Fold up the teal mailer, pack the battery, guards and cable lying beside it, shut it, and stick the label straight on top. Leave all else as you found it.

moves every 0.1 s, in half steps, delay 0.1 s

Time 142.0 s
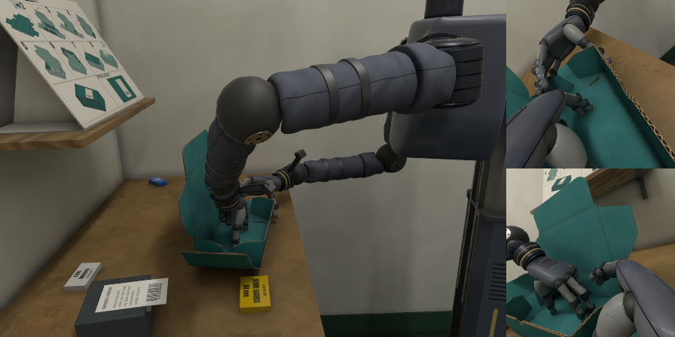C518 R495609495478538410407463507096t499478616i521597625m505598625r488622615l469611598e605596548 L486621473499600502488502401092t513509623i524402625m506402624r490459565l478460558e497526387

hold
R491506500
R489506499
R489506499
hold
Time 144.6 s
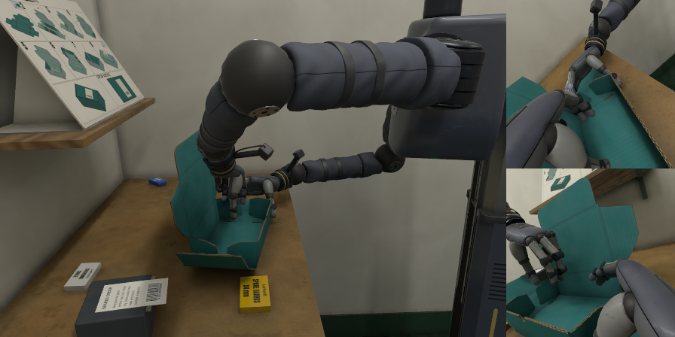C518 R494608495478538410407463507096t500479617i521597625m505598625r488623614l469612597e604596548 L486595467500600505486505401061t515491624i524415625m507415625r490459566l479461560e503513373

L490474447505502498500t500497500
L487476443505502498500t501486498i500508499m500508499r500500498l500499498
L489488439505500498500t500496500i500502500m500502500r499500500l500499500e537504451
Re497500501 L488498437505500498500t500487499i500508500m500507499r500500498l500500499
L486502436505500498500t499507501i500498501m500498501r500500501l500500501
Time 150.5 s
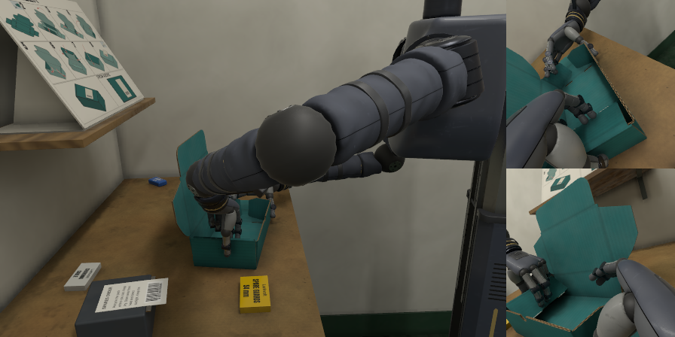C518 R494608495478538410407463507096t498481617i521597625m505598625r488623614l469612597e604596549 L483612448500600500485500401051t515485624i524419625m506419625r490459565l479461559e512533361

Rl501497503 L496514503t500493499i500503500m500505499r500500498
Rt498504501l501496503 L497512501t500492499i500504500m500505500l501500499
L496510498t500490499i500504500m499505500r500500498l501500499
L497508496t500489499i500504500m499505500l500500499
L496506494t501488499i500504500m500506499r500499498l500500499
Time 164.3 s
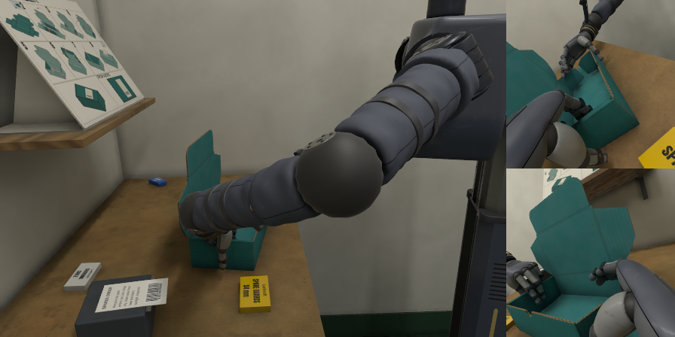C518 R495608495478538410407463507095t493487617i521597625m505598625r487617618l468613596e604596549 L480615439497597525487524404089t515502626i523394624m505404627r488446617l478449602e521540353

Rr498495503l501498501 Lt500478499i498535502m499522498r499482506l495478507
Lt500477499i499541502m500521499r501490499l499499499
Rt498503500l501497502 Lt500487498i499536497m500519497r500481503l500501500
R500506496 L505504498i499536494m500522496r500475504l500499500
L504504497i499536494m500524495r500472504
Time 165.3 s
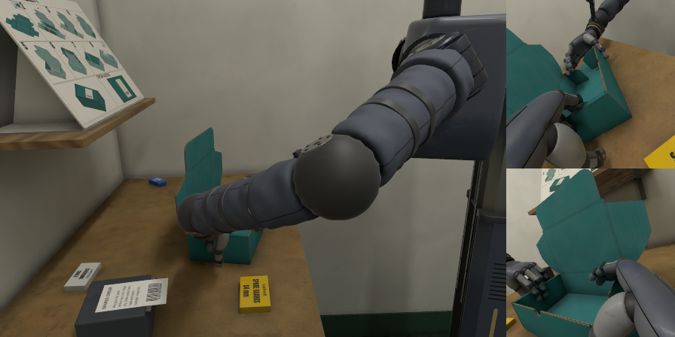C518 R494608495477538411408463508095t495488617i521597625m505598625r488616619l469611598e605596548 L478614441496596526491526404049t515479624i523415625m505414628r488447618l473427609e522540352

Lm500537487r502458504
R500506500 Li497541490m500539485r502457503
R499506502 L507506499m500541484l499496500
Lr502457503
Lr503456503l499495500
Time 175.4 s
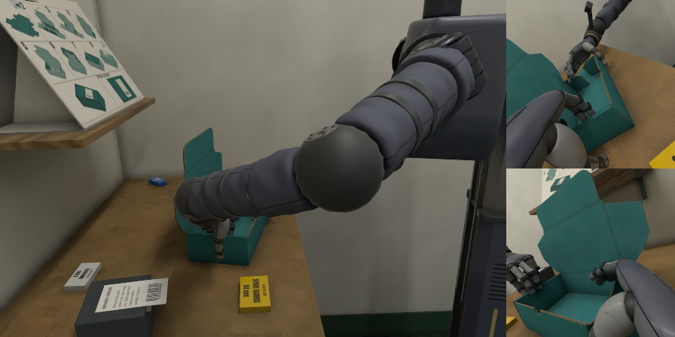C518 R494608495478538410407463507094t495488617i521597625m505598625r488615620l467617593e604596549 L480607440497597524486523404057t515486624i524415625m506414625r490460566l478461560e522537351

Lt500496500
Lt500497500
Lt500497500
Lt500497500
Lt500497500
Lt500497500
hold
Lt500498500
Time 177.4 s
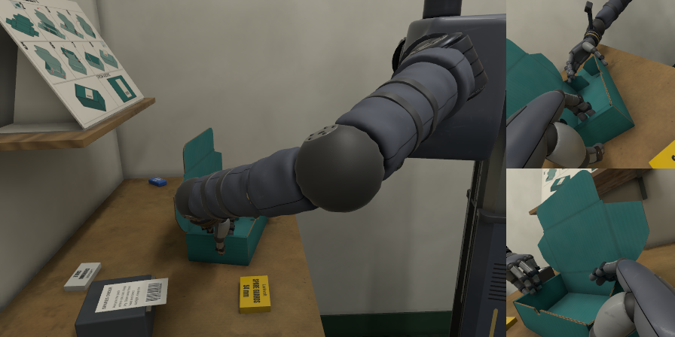C518 R494608495478538410407463507094t495488617i521597625m505598625r488615620l467617593e604596549 L480607440497597524486523404041t515471624i524415625m506414625r490460566l478461560e522537351

Lt500498500
Lt500498500
Lt500498500
Lt500498500
hold
Lt500502500m500501500
Lt500495498i500504500m500505499r500500499l501500499
Lt501485495i499510500m500510499r500500497l501500497
Lt502476490i499514498m500514497
Li499513499r500500497l501500497
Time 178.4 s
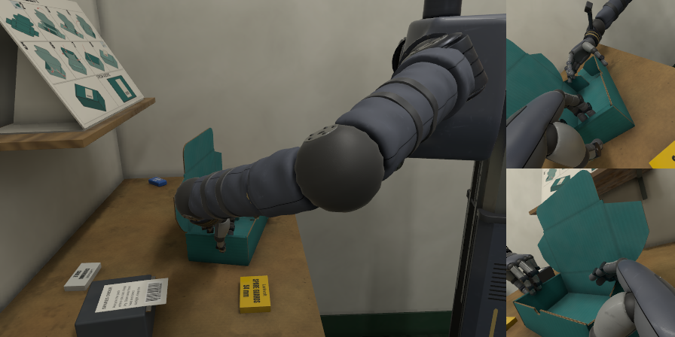C518 R494608495478538410407463507094t494489617i521597625m505598625r488615620l467617593e604596549 L480607440497597524486523404018t516455620i523422625m506421625r490460563l479461558e522537351

Rl502495505 Lt501487494i499511498m500511497r500500497l501499497
Lt501494499i499508499m500508499
R499506497 L498500495i500509498m500508498r500500497l500500498
R496506494 L494500488t501494498i500509498m500509498r500499497l500500498
R491506487 L488502479t501492497i499510498m500510498l500500498
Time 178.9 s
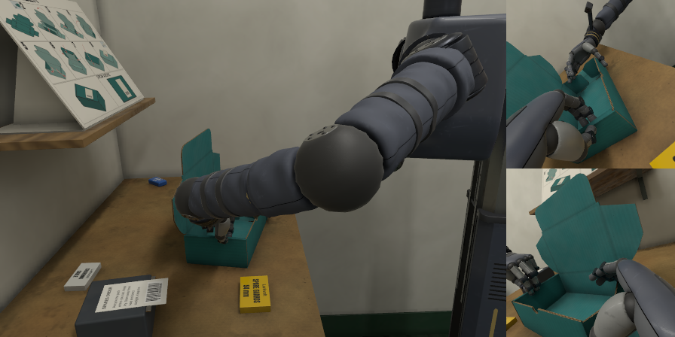C518 R494608495478538410408463507093t494489617i521597625m505598625r488615620l469612597e604596548 L479607440497597524485523404005t517446617i523428625m506426624r490460560l479460554e522537351

R487506481 L485502471i499510498r500499498l500499498
R486504478 L482502467t501491496r500499498
R486504478 L481504466i499512498m499511497l500499499e502492496
R487506481 L483504470r500499499l500499499
R489506486 L487504476t501491496r499499499
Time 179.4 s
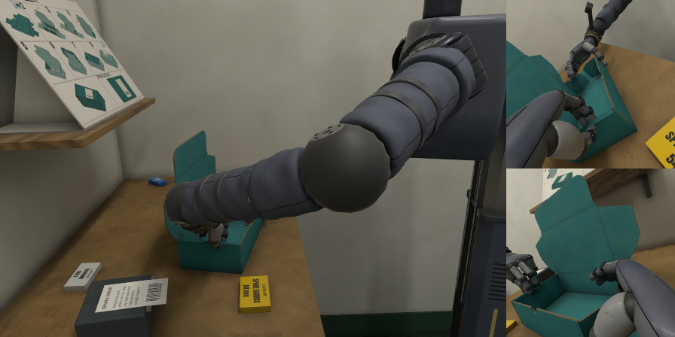C518 R490608490478538410407463507093t493489617i521597625m505598625r488615620l469612597e600596546 L476607433497597524485524404004t517446618i523428625m506426625r490458557l478459552e524536350

R493506492 L493504483t501490495m500512496l500499499
R497506496
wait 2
Lt501493496i499508498m499508498r500499500
Lt500498499i500502500m500502500r500499500
Lt500501500i500499500m500499500r500501500
Lt500502501i500498500m500498500r500501500
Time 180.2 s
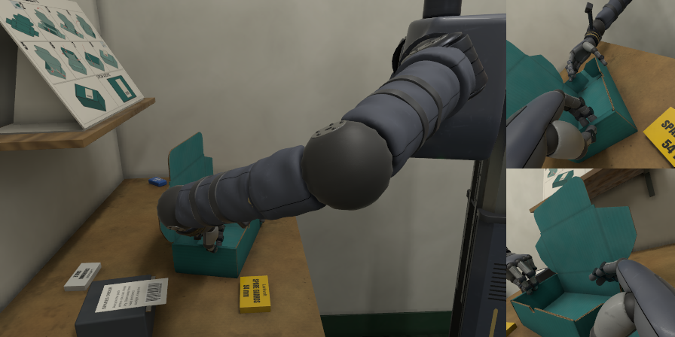C518 R489608489478538410408463507093t493489617i521597625m505598625r488615620l469612597e599597545 L474607431497597524486524404005t517446618i523427626m506425625r490457556l478458551e524536350

Lt500504501i500497500m500497500
Lt500507502i500497500m500497500l500500501
Lt499529505i500487500m500487500r500500503l500501501
R500506500499500497500 Lt498532505i500489500m500489500r500501504l501502505
Lt498527504i500495500m500494500r500501507l501501503
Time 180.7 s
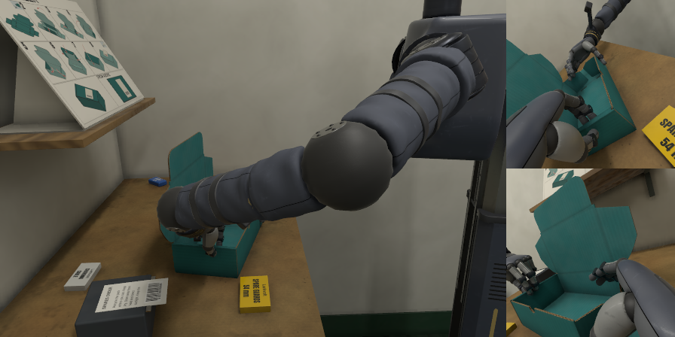C518 R489608489478538410408463507093t493489617i521597625m505598625r488615620l469612597e599597545 L474607430497597524486523404033t516464622i523417626m507415625r490458558l478459552e524536349

Lt499515501i500503500m500502500l501501505
Lt500507500i500506500m500505500r500501504l501501504
Lt500504500m500506500r500500502
Lm500505500r500500502l500500502
L499496502
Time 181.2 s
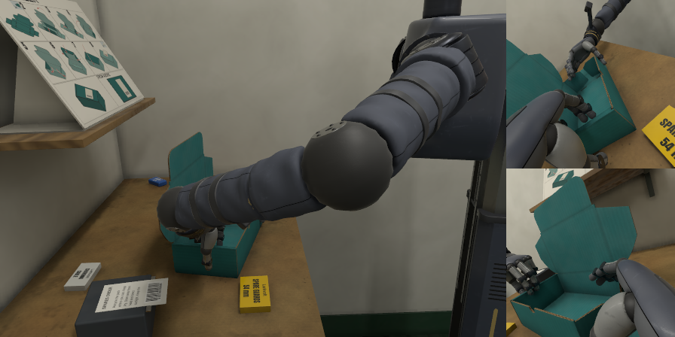C518 R489608489478538410408462507093t493489617i521597625m505598625r488615620l469612597e599597545 L474607430497597524486523404053t515486624i523419626m506417625r490460565l479461558e524536349

L499490502r500500501l500500501
L500484500
L500476500
L500464500
L497460501
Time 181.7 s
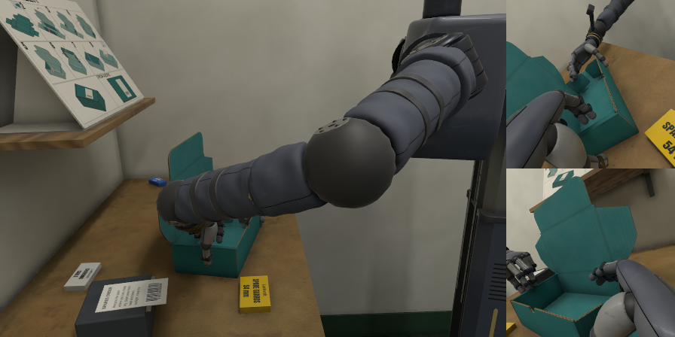C518 R489608489478538410408462507093t493489617i521597625m505598625r488615620l469612597e599597545 L474603430497597524486523404052t515486625i523419626m506419625r490460566l478461559e525533348

L497476501
hold
L500500500
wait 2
Lt500504500i500496500m500498500r500501502
Lt500512501i499487501m499491501r500502515l501503507
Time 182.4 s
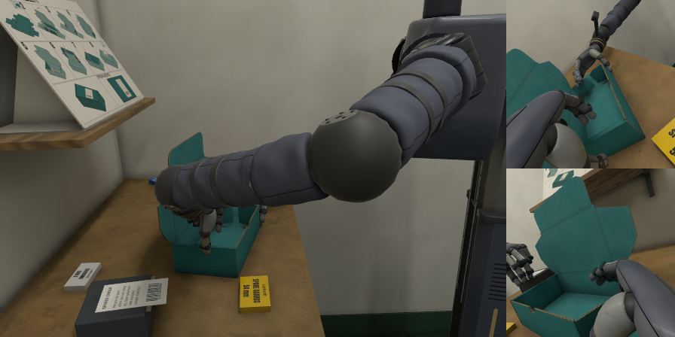C518 R489608489478538410408462507093t493489617i521597625m505598625r488615620l469612597e599597545 L474598430497597524486523404053t515487625i523419626m506419625r490460566l478461559e525532348

Lt500520500i498483500m498483501r498490540l501499528
Lt500520498i498484499m498479500r496452552l497473546
Lt501514498i499487498m498484499r497438538l492443538
Lm499491499r499451514l493442515
Lt500503499r501474500l496461495
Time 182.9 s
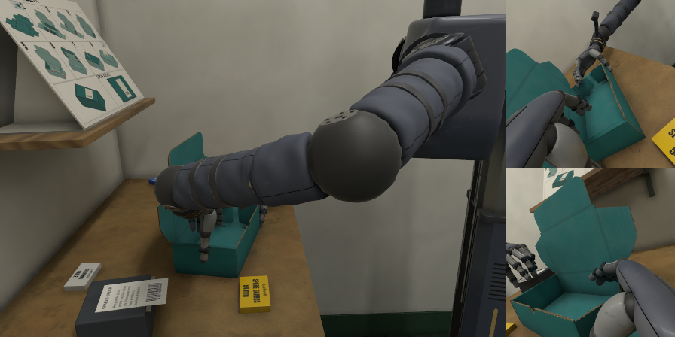C518 R489608489478538410408462507093t493489617i521597625m505598625r488615620l469612597e599597545 L474598430497597524486523404096t515510623i522395625m504396626r486410623l474422611e525532348

Lr501489498l500487495
Ll500493496
hold
Lr500499500
hold
R504500506 Lt500487502i499507501m500506500r500507500l500506503
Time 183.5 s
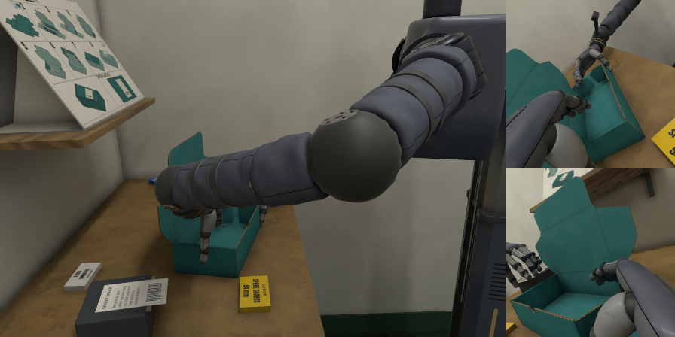C518 R489608489478538410408462507093t493489617i521597625m505598625r488615620l469612597e599597545 L474598430497597524486523404096t515512623i522396625m504394626r488393622l472398604e525532348

R510486520 Lt500482502i499512501m500512500r500512500l500511505
R517470539r498496502 Lt500484501m500511500r500512500l500511505
R521456559r499497502 Lt500488500i500505499m500511500r500512500l500512502
R521454568503498499500 Lt500495500i500506499m500512500r500512500l500505501
R516458565513490500500 Lt500493500i500509499m500512500r500512500l500503500
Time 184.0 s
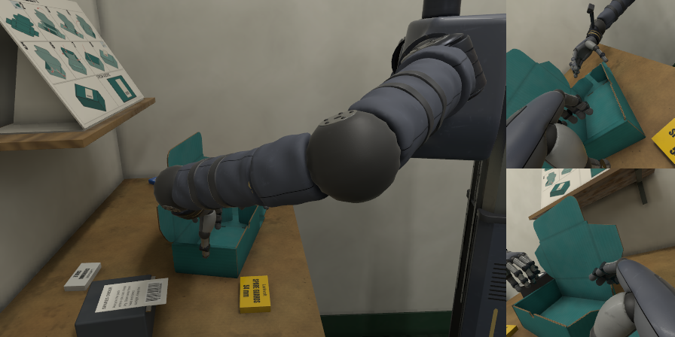C518 R494599502480541411407464505093t493489617i521597625m505598625r485611623l469612597e604593555 L474598430497597524486523404064t515491625i520412626m504413626r488414622l473415610e525532348

R509466555523482498500r500499500 Li500509500m500505500r500505500l500502500
R504478542527480495500 Li501504500m500504500r500503500
R501486531529478496500 L501500512498500499500t500499500m500501500
R499488526530478497500 L505498540494500499500t501491499i500505499m500505499
R500488524530478497500 L508496566489500499500t500499500i500501500m500501500
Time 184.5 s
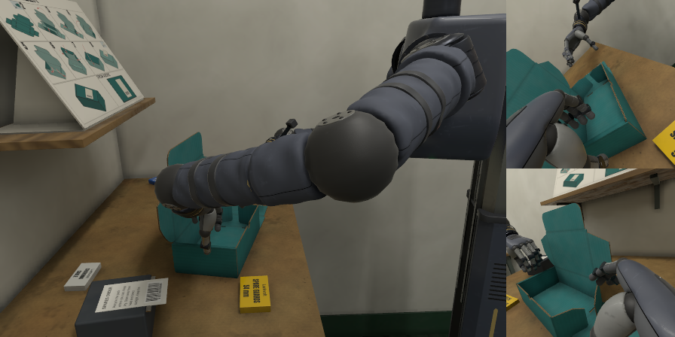C518 R496595512496561421407468480093t493489617i521597625m505598625r485610623l469612597e596582571 L475598434498598522486521403051t515485624i521419625m504419625r488419622l473418610e523533349

R501490527530478497500 L510494578487500498500t500502500i500501500m500501500e458496537
R501492527531476495500 L512494577487500498500e456492541
R500492522531476495500 L511494574487500498500e457492544
R500490522530478497500 L511494574487500498500e456496550
R500492522530478497500 L511494574487500498500e455494556
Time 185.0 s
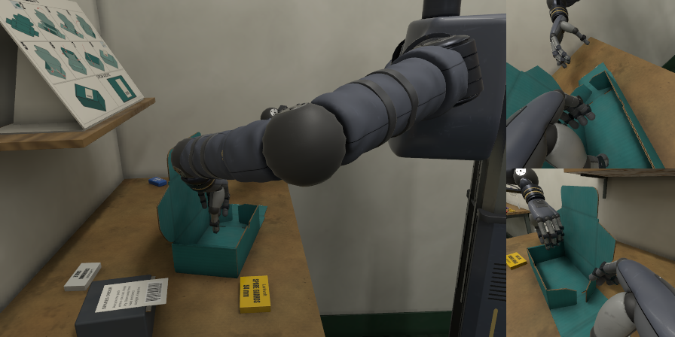C518 R496593519514581443414482453093t493489617i521597625m505598625r485610622l469612597e585572578 L478597454499600509486509401052t515487624i521420625m504420625r488419622l473418610e511531361

R500494522530478497500 L511496574489500499500e455488563
R502496523530478497500 L511496574488500501500e458488564
R502496523530478497500 L510496562489500499500e466492557
R501498521530478497500 L504496533
R502500519530478497500 L501498507
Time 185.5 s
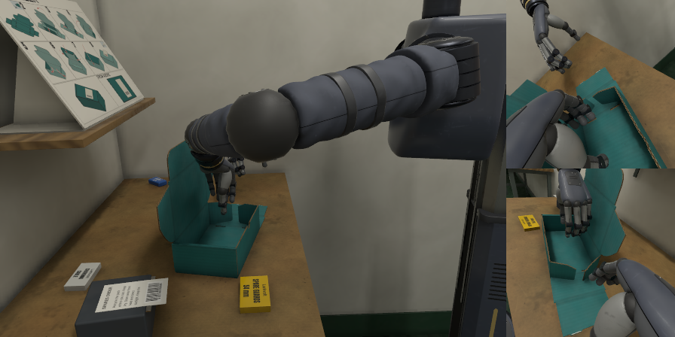C518 R497593528527593476427504432093t493489617i521597625m505598625r485610622l469612597e575564581 L480596471500600500486500401052t515487624i521420625m504420625r488419622l473418610e502529376

R502500519532478498500
R501500521533478496500
R503504521531476495500
R503506521529476496500
R503506521530478497500
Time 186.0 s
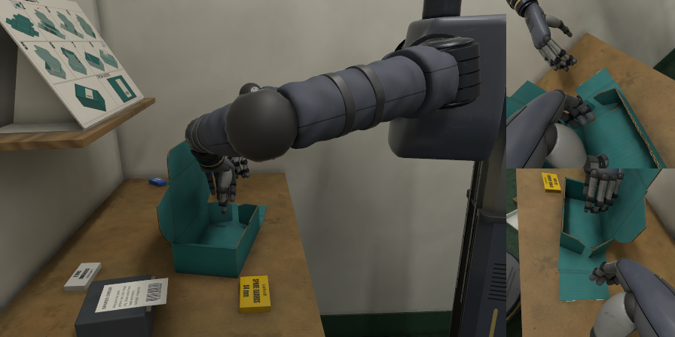C518 R498594535531594511444528422093t493489617i521597625m505598625r485610622l469612597e566557580 L480596470500600500486500401052t515487624i521420625m504420625r488419622l473418610e502529376

R503506521532478498500
R504506520530478497500
R503508521530478497500
R505508522530478497500
R505508522530478497500
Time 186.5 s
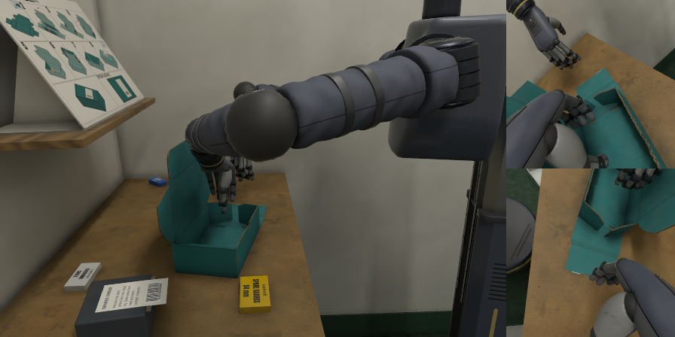C518 R499595542529586541460550423093t493489617i521597625m505598625r485610622l469612597e561553578 L480596470500600500486500401052t515487624i521420625m504420625r488419622l473418610e502529375

R505508522530478497500 L500500500
R503508517526482497500
R503504508514490498500
R501500503
hold
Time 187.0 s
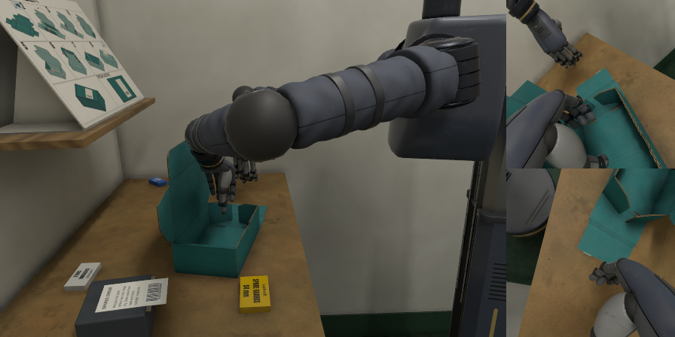C518 R500596546524577560471564429093t493489617i521597625m505598625r485610622l469612597e558551577 L480596470500600500486500401052t515487624i521420625m504420625r488419622l473418610e502529376

hold
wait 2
R503500499
R505498498 L503498499
R504498500
L500498500
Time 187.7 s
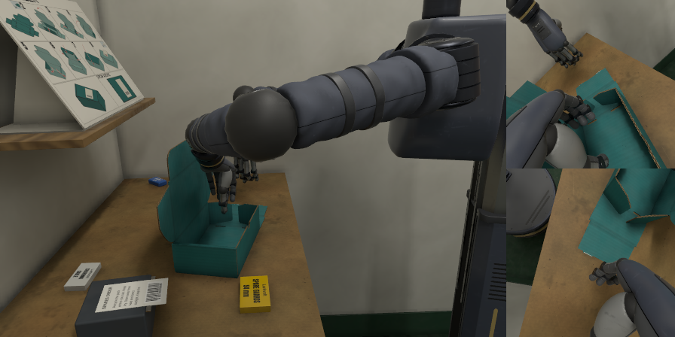C518 R500596546524577559471564429093t493489617i521597625m505598625r485610622l469612597e558551577 L480596470500600500486500401052t515487624i521420625m504420625r488419622l473418610e502529375

hold
hold
Rt501501501i500501500
Rt524508507i501511497m499505500r500501499
Rt559537506i502522492m499520499r499509496l499501499
Rt573567487i504537479m500536491r499517491l496504496
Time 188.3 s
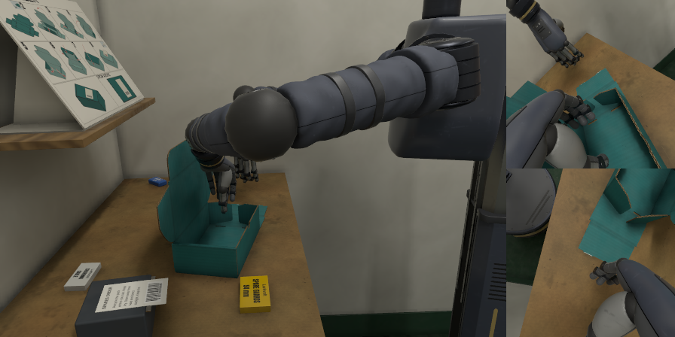C518 R500596546524577559471564429092t520500625i522608622m504605626r485612621l469612597e558551577 L480596470500600500486500401052t515487624i521420625m504420625r488419622l473418610e502529375

Rt550587461i504534476m501542482r498526483l494506494
Rt510579452i503522481m501530483r499521485l493508491
Rt488550466m500515489r499513489l495506494
Rt482524484i501503496m500507493r500509491l497505494
Rt490507497m500506494
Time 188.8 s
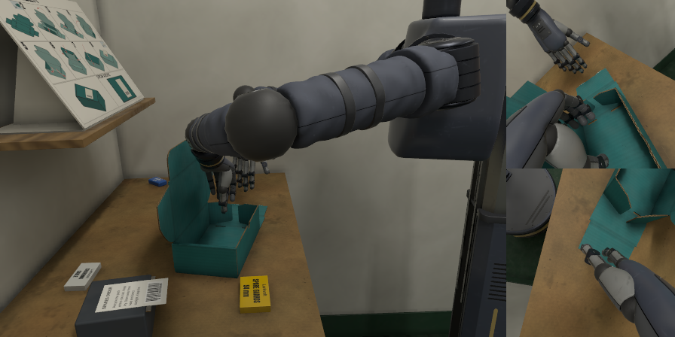C518 R500596546524577559471564429030t561601575i526643597m504649606r483641602l460622587e558551577 L480596470500600500486500401052t515487624i521420625m504420625r488419622l473418610e502529375

R500506500t494503499m500504496r500504496l500502498 L503502512
R502524501l500502497e502502501 L513506551
R502542501 L523510586
R501550503 L527510601
R502548501 L528520591e477506580
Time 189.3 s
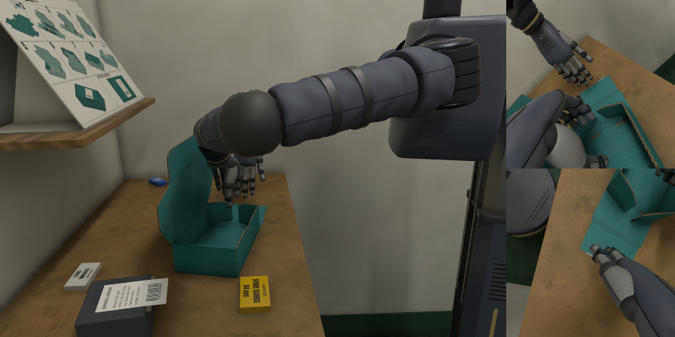C518 R501604546525577559471564429029t555604574i527643596m504653602r483645598l461621588e559553577 L484598486500600500486500401052t515487624i521420625m504420625r488419622l473418610e497531388

R500536500 L517544557
R499524497 L508564521
R499512497 L501570494
L494558480
R501510498 L489536464
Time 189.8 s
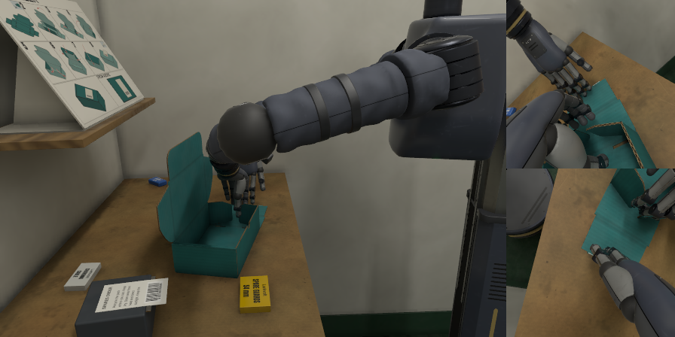C518 R500609546524578558470563428028t555604574i527643596m505652604r483645598l461621588e560555577 L487612492500600500486500401052t515487624i521420625m504420625r488418622l473418610e497538396

L488518455
Rm499502498 L488510450e509498462
L488510450r500501500
Rm499503497 L487510452
L489516457
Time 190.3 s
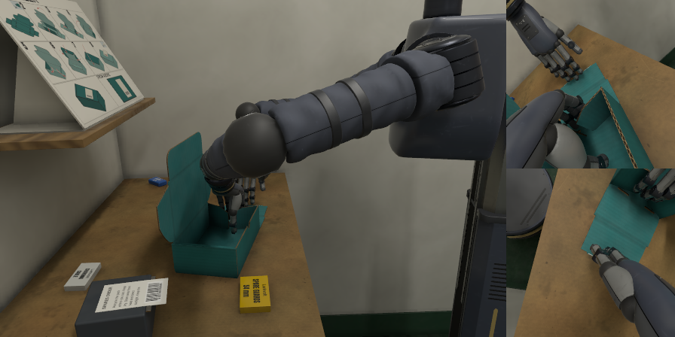C518 R500609546523578558469562428028t555604574i527643596m505651604r483645598l461621588e561555577 L484616479500600500486500401052t515487624i521419625m504420625r488419622l473417609e500539385

Rm499504496 L491526473
Rm499505495 L494536488l500500499
L496534498
R500502500m499504495 L498526499
R498486499 L499528497t499498500m500499500l499500500
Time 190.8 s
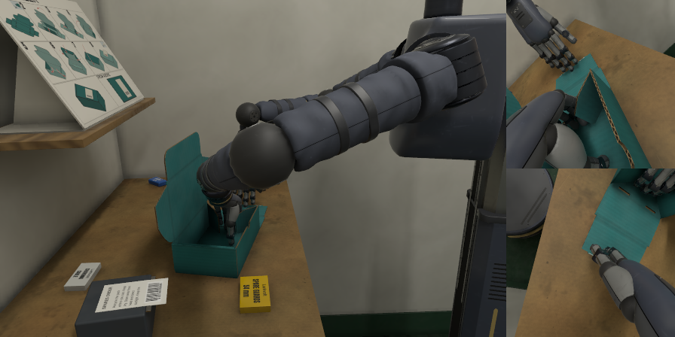C518 R501609546524578558470563428029t555604574i527643596m503654602r483645598l461621588e560555577 L483620476500600501486500401053t516489624i521420625m504421625r488419622l473417609e502542384

R494476504504498497500m501503495 Li499500500
R491484518503490499500m501502498 L500528496t499496500i499499500m500498500
R493500534501484498500m501500499 Lm500498501
R492508540501482498500m501500500 Lm500498501
R492510536501484498500m500498502 Lt499496501
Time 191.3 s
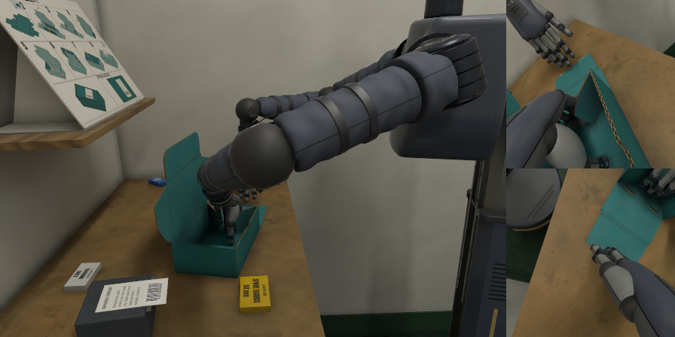C518 R500606552518577562478564427030t555604574i527643596m504655599r483645598l461621588e561553579 L483620476500600500486500401054t515489624i521420625m504421625r488419622l472417609e501542384

R493506519 Lt499495501i499499501l500501501
Rm500498502 Lm500497501
Lt499494500l500500501
hold
Lt498494500m500497501
Ll499500500
R492504503 Lt498493500
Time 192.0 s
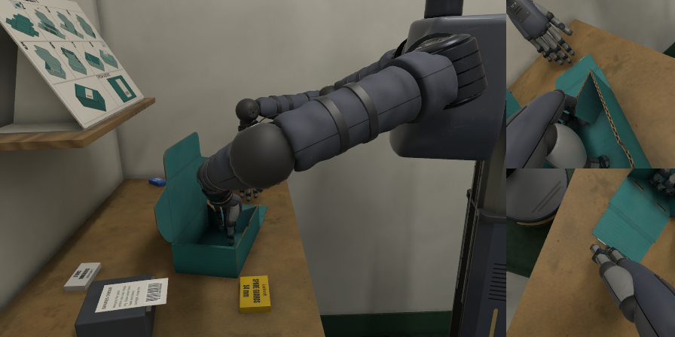C518 R500607554516576562481564426029t555604574i527643596m504653602r483645598l461621588e562553579 L483620476500600500486500401053t515488625i521420625m504420625r488419622l472417610e501542384

R490504502 Ll500500499
hold
R495504502 Lt498492499i500498500
hold
hold
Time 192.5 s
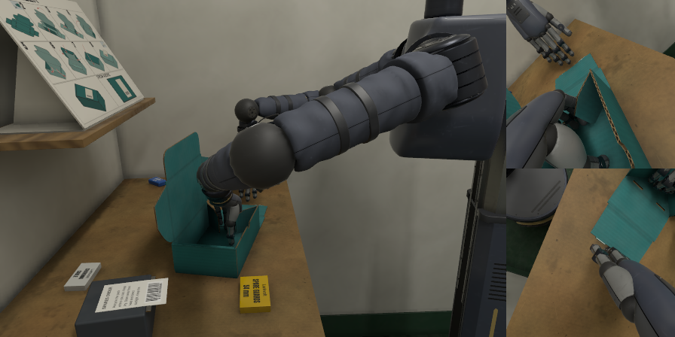C518 R499607554516576562480564426029t555604574i527643596m504653602r483645598l461621588e562553579 L483620476500600500486500401054t515488624i521420625m504419625r488419622l473417609e501542384

R495518502
R494530499 Lt498492500
R493524492 L501528498498502499500t498491500
R493516486
R493518483498498499500 Ll500501501
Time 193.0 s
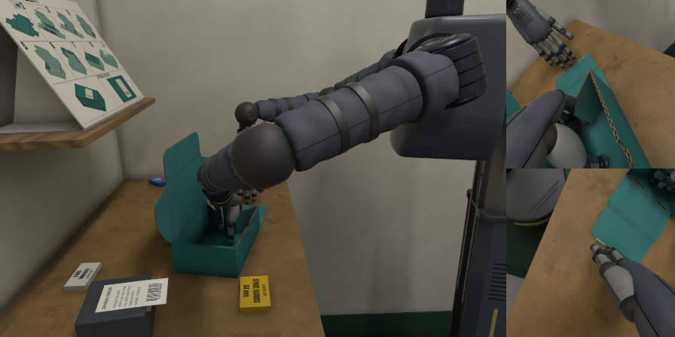C518 R499609553515578561480563425027t555604574i527643596m505650606r483645598l461621588e561554578 L483620476499600500486500401054t515488625i521419625m504419625r488419622l473417609e501542384

R493522486494498499500m498504496
R496528498484500501500m498504495 L499528497i500499501
R500536509474500503500 Lt497491499
R500540513471498504500m498508491 Lt497491499
R499540511471498506500m499510490 Ll499500500
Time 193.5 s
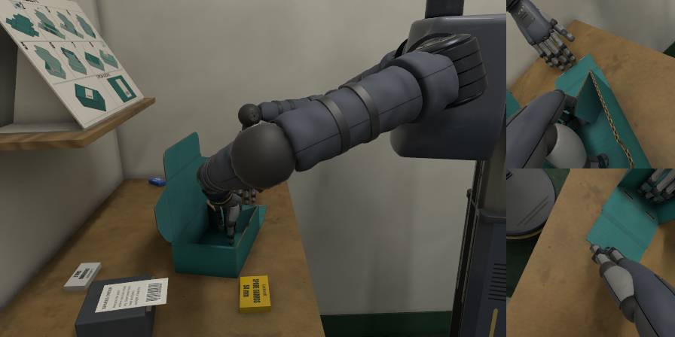C518 R498615553510590543477544413026t555604574i527643596m504648607r483645598l461621588e568557581 L483620476499600501485501401050t514485624i521420626m504420625r488419622l473417610e502542384

R499540506469500505500m499510490
R498540504469500505500 L500528496498500499500
R497540501469498505500m499511487 Lt500496500i501498500l500500499
R497540496469498505500m499512485 Lt500498500
R495540493468498507500m499512484 Lt501499500
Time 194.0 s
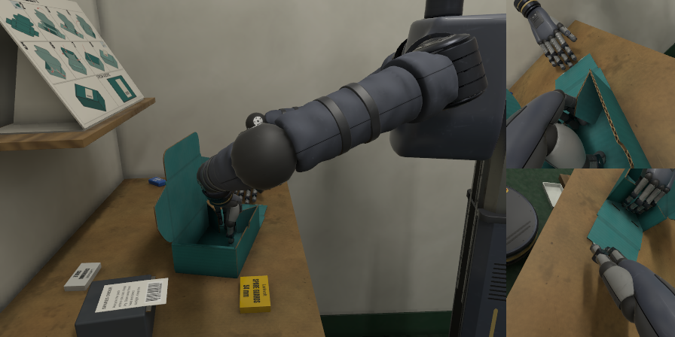C518 R499623555503599512475513404028t555604574i527643596m504650606r483645598l461621588e576562583 L483620476499600501486501401048t513482624i521420625m504419625r488419622l473418609e502543384

R494538490468498507500 Lt501500501m499498500
R494534495470500508500m500504494 L500528496
R496526498470502508500 Lt501502501i500498500
R496506494471500506500m501501498 Lt501503501
R493480486475500506500m501500500 L502528496t501504501
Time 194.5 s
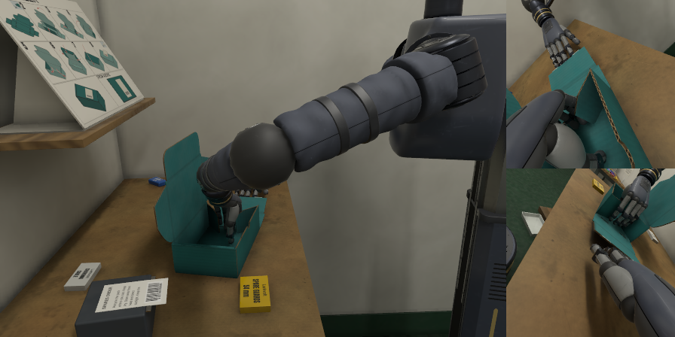C518 R498630552496598482476481405032t555604574i527643596m504659594r483645598l461621587e578569578 L483620476499600500486500401048t514482624i521420625m504419625r488419622l473417609e502542384

R490460475484500506500m501499501e505496507 Lt502505501m500499501l500500501
R490452466490500502500 Lt502506501
R486456456m500500499 Lt502506501m500499501
R485462448m500500498 Lt502507501m500499501
R484468441m500501497
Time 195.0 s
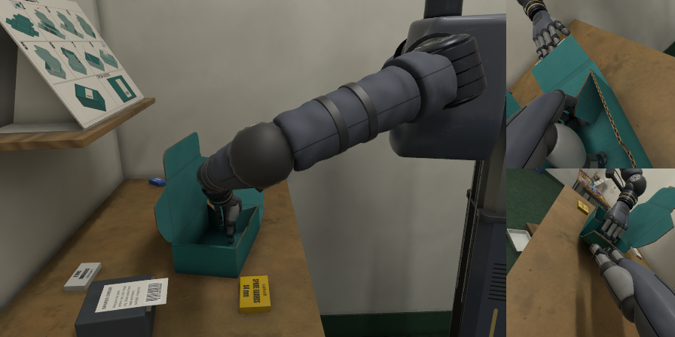C518 R496618541493596474476473407029t555604574i527643596m504654602r483645598l461621587e578568579 L483620477499600500485500401049t514484624i521420625m504420625r488419622l473417610e501542384

R483476439m500501497 Lt502507501
R482484436503500499500m500502495 Lt502508501l499500500
R483492434m500503494 L502528492
R482502431505500498500m500503493 Lt502509500i499498500
R484512441507500499500m500503493e475502483 Lm500497500l500500499
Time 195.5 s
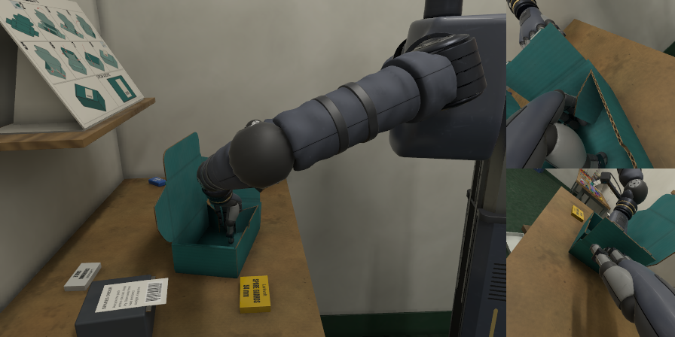C518 R492614524494597476476475406030t555604574i527643596m504655599r483645598l461622587e574569575 L483620477499600500485500401049t515484624i521420625m504421625r488419622l472417610e501542384

R494516490505500498500m500501497 Lt503510500
R506520543m501500500 Li500498501
R513520570500502500500m500499502 L502528492t503511501m500497501
R518518573500504500500m500499503
R523510573504508497500 L502528492t502509501
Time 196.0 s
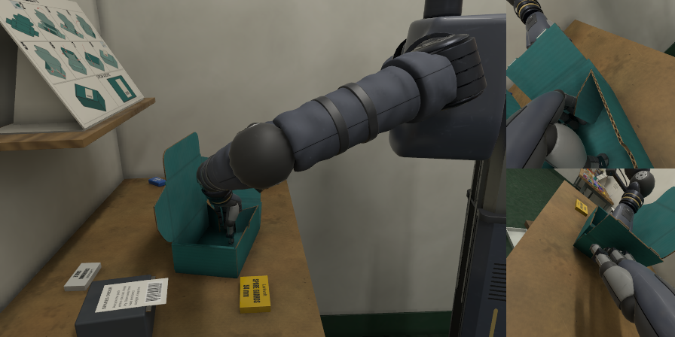C518 R495618533494597478475477406030t555604574i527643596m505655597r483645598l461622587e577568578 L482620477499600501485501401054t516488624i521420626m504418626r488419622l472417609e501542384

R527508573506514496500m500502500 Lm500499500
R530504572507516499500m500500502 Lt500497500i500502500m500501500r500505500l500502501
R530504567505516498500m500498504 Lt500486498i500506499m500504499l500503501
R516502541504510497500 Lt500474496i500512498m500507499
R503502512 Lt501465492i500517497m500509498
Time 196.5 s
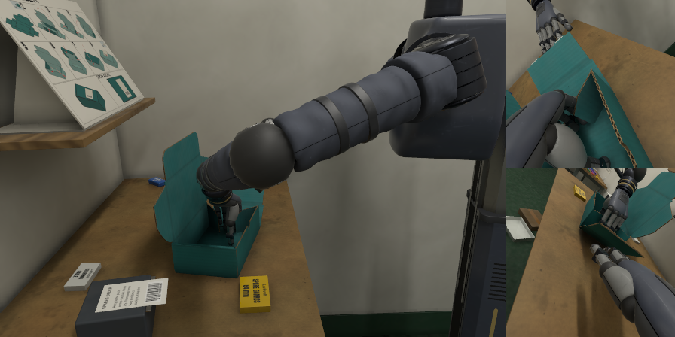C518 R503619550493598484462482409030t555604574i527643596m505654601r483645598l461622587e588565585 L483620476499600501486500401052t516487624i521420625m504422625r488424622l473419609e501542384

Lt501474495i500514498m500504499
Lt501489498i500512499m500505500r500506500l500499500
Lt498525505i500494502m500493502r500495500l500497500
Lt498525505i500492502l500497499
R495500496 Lt499520503i500491502m500491501l500497499
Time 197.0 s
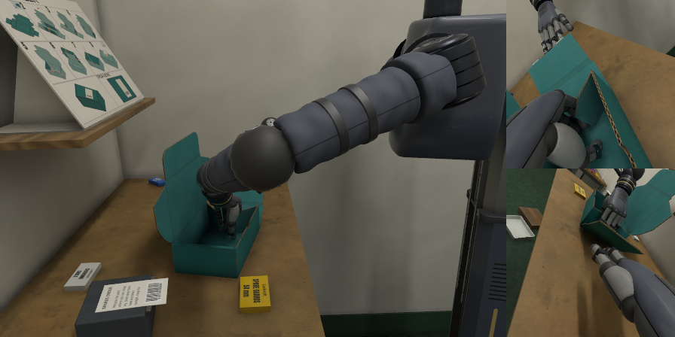C518 R503618551493598484462483409029t555604574i527643596m505654602r483645598l461622587e589565585 L483620477500600502486502401034t516472622i521424625m504423625r488422622l473417609e502543384

R495502496 Lt499518502i501491501m500493501
R498502499 Lt499519502i501491501l499499500
Lt499519502i501491501
Lt499519501i500492500
Lt499517500l499501500
